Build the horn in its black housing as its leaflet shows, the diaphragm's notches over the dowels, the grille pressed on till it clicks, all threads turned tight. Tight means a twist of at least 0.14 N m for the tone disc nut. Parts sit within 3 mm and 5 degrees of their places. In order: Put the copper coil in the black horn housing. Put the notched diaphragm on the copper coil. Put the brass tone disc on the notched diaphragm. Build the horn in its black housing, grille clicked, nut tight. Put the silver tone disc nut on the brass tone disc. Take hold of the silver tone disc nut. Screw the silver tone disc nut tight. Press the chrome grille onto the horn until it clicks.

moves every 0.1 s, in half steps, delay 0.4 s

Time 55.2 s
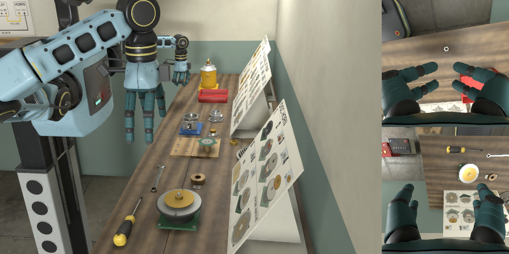C524 R477573420500600500512500599112t519434631i519566631m481566631r481434631e411549395 L485639678499600499521502598023t519519609i519481609m481481609r481520609e417574645

L499516498502486499500
hold
hold
hold
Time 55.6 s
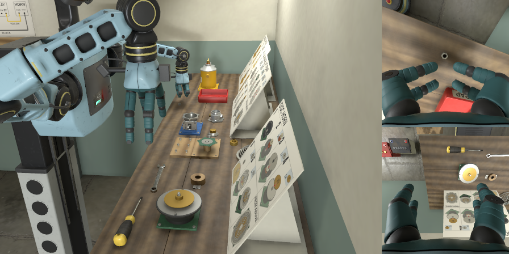C524 R476573420500600500512500599112t519434631i519566631m481566631r481434631e411549395 L485653680499600500479500598023t519519609i519481609m481481609r481520609e421574645

hold
L497500500500496500500
L497504500500490500500
L498508501500482500500
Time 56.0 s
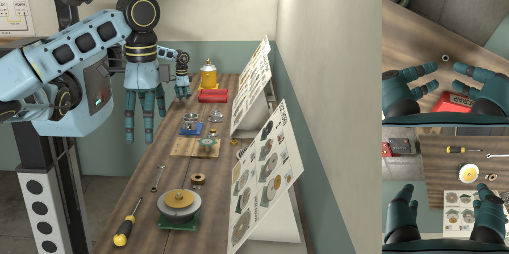C524 R476573420500600500512500599112t519434631i519566631m481566631r481434631e411549395 L485655680500600500473500596023t519519609i519481609m481481609r481520609e421574645

L498510501500478500500
L497510502500478500500
L497510502500478500500
L497510502500476500500
L498512501500476500500
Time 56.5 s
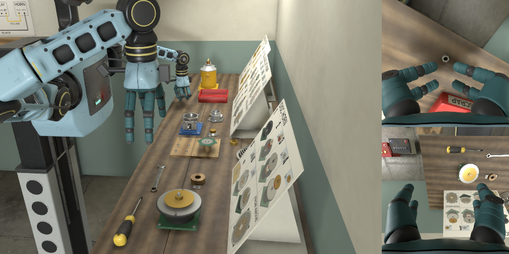C524 R477573420500600500512500599112t519434631i519566631m481566631r481434631e411549395 L485656680500600500467500594023t519519609i519481609m481481609r481520609e422574645

L498512501500480500500
L498512501
L497510500
L497510500
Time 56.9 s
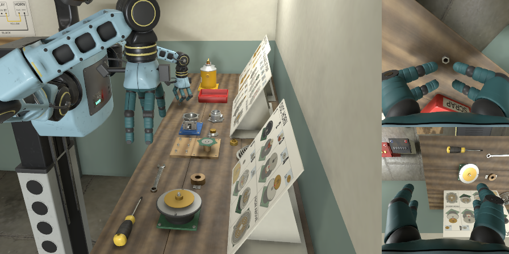C524 R476573420500600500512500599112t519434631i519566631m481566631r481434631e411549395 L485658680499600500455500589023t519519609i519481609m481481609r481520609e423574645

L499510498
L499512498
L499512498
L497510500
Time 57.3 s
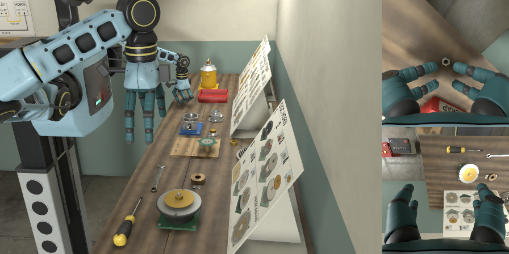C524 R476573420500600500512500599112t519434631i519566631m481566631r481434631e411549395 L485660681499600500449500586023t519519609i519481609m481481609r481520609e424574645

L497510500
L497510500
L499510498
L499498498
